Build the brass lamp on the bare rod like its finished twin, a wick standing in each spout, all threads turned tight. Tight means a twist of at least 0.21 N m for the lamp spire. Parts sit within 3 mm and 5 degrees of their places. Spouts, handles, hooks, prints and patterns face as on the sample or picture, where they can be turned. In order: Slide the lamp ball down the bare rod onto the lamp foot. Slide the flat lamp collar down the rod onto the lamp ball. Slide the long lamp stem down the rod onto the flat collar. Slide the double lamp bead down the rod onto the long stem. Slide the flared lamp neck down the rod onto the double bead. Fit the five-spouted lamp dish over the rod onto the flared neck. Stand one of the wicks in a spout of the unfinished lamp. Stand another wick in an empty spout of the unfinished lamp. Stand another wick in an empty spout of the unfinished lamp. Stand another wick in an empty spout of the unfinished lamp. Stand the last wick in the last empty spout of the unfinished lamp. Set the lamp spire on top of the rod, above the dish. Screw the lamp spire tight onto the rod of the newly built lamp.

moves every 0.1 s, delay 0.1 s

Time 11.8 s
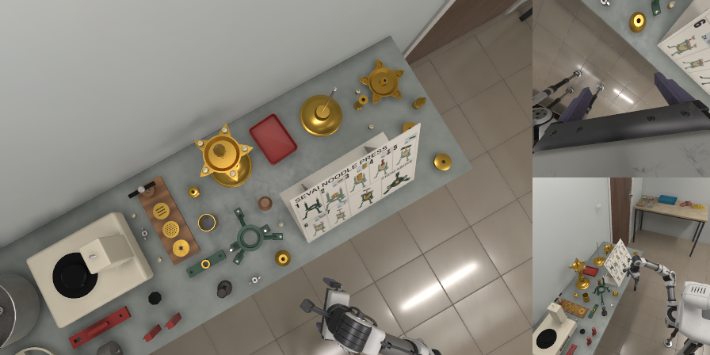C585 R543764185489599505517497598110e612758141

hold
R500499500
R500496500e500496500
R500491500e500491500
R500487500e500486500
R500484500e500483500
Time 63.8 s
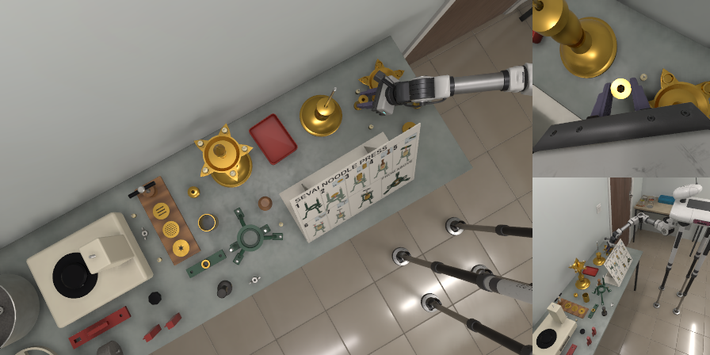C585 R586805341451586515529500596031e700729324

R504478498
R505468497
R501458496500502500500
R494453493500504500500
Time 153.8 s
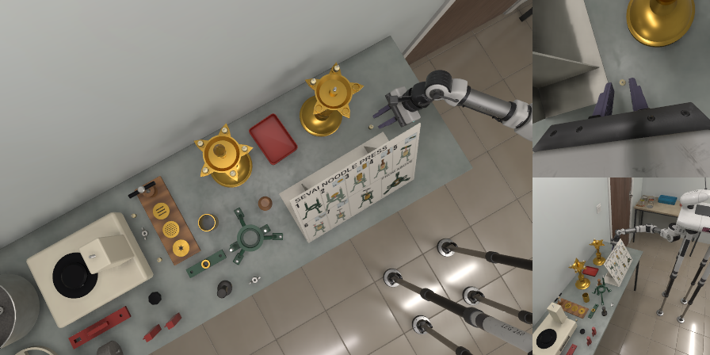C585 R598804321455587478456500590027e705751292

hold
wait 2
R498506499
R495513497
R494520495
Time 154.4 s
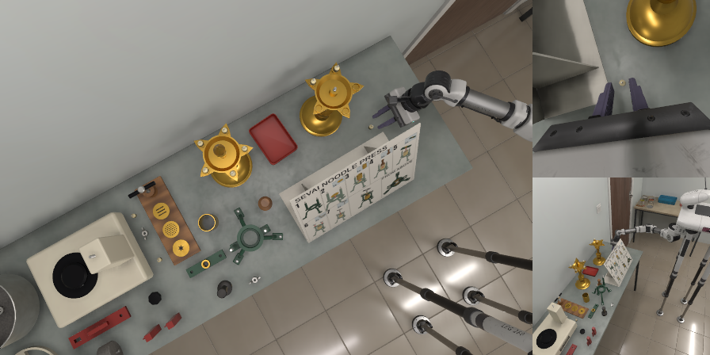C585 R597806320455587478457500590027e704752292

R494521496
R495520497
R496517498
R498511499
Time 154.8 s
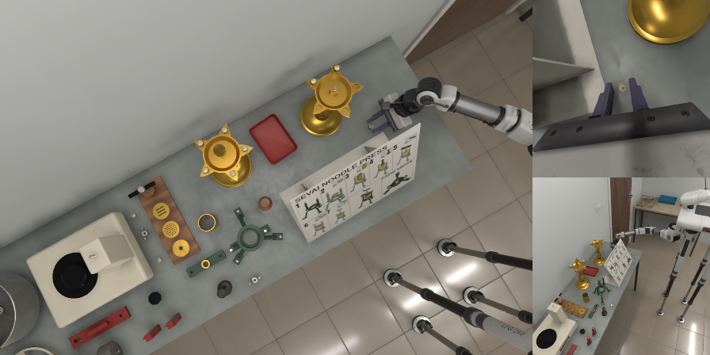C585 R595814319455587478456500590027e701755291

R499506499
R499503499
hold
hold
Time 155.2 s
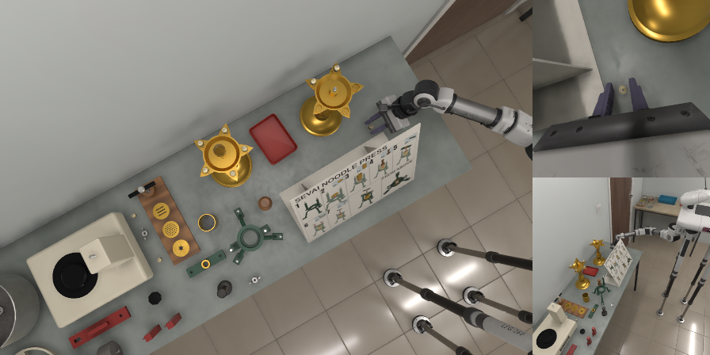C585 R595816318455587478456500590027e701756291

hold
R500500500500500500482
hold
hold
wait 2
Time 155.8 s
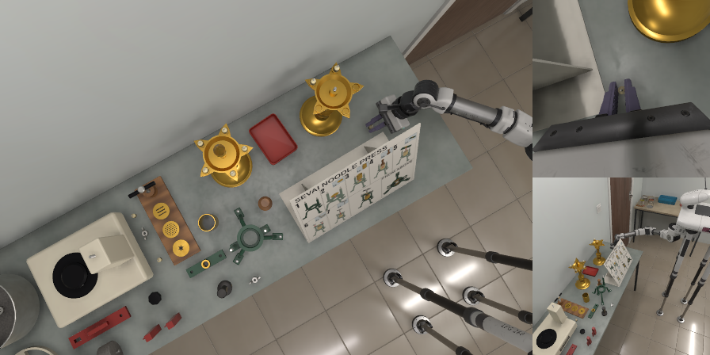C585 R595816318455587478456500590013e701756291

hold
R501496501500500500496
R502489502
R505479505
R507470508500502500500
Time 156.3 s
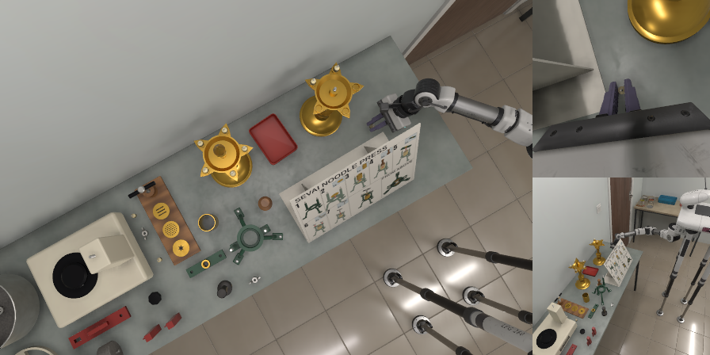C585 R596812319455587478457500590012e702754291

R507468518500507500500
R505475530500513499500
R504483538500517499500
R504487539500518499500
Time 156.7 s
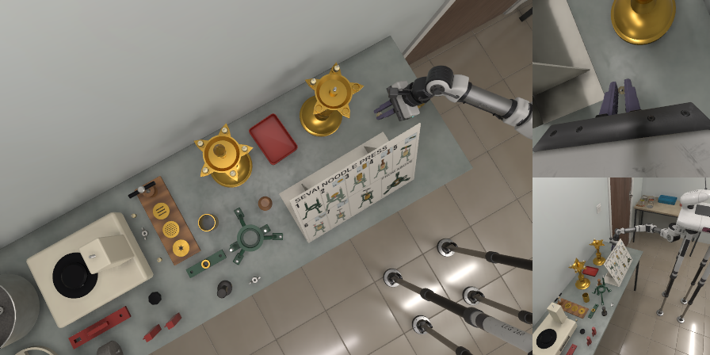C585 R598801330453587486472500596012e704748293

R507485536500519499500
R512481531500519499500
R517475525500519500500
R522471519500519500500
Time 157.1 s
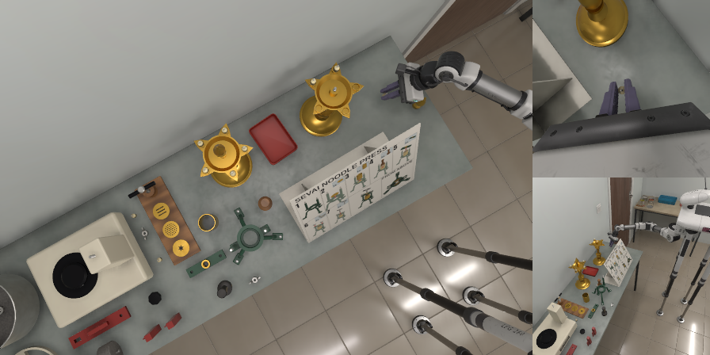C585 R603793343452588499499500600012e706742294

R526468515500519500500
R529467513499519499500
R531467511499519499500
R534468510499519500500
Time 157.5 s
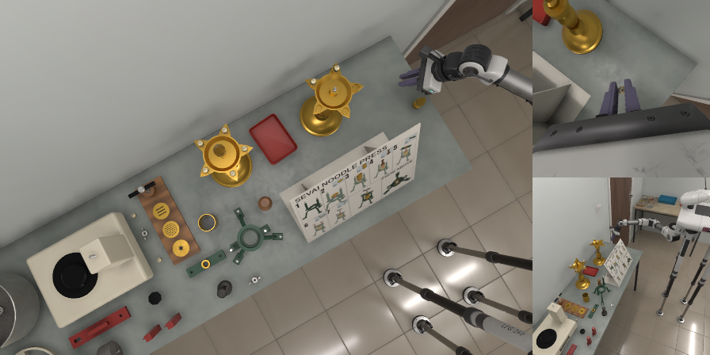C585 R615780349454588513527500596012e717734293

R537470508500518500500
R540471506499518500500e530485491
R542472504499519500500
R544474503500519500500
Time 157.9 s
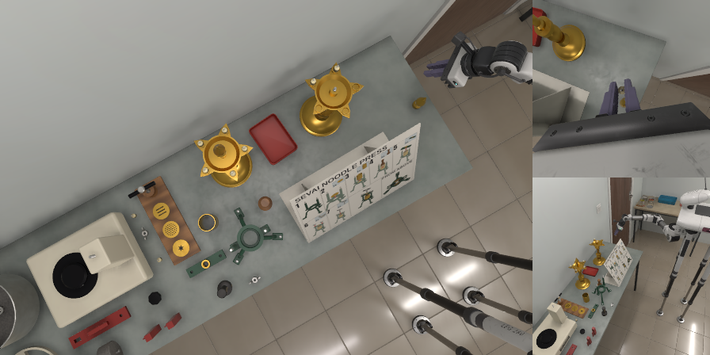C585 R629769351458588523549500587012e727728290

R545474502500519500500
R546474502500519501500
R546474502500519501500
R546475502500519500500
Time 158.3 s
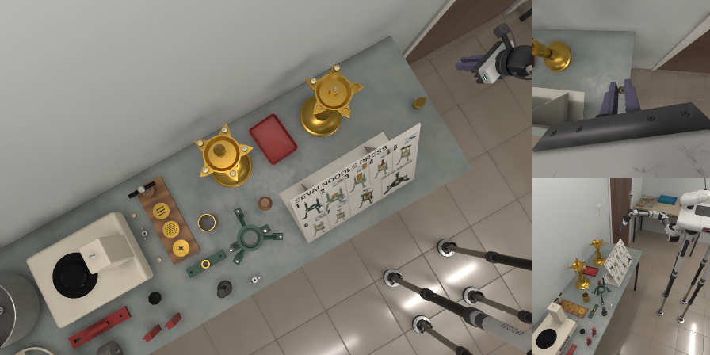C585 R650757351467587536574500568012e744719281

R546474502500519500500
R546474502500518500500
R547475502500518500500
R547475501500519500500
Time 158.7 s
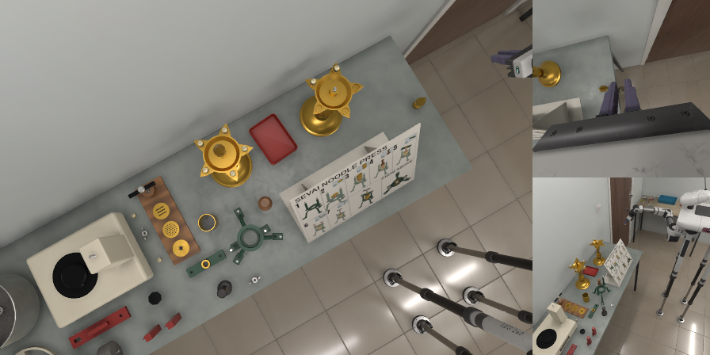C585 R670746351477587544589500546012e754712273

R544476501500518500500
R539478501500516500500
R532483501500513500500
R523488501500510500500
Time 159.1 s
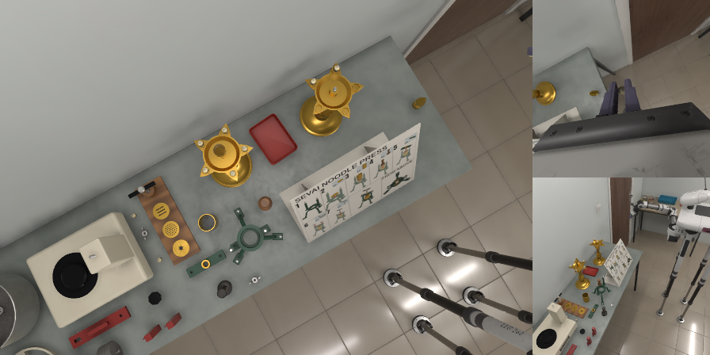C585 R685738351487587548597500525012e759707267

R515492501500506500500
R509495501499504500500
R505498500
hold
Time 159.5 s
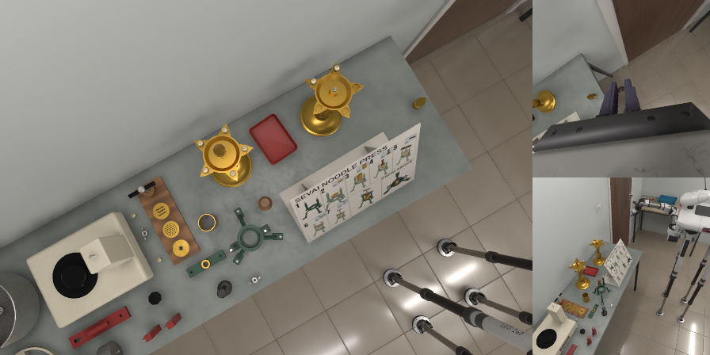C585 R691734351491587549599500517012e760704264

R500500500
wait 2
B500501500
B501503500
B502507500
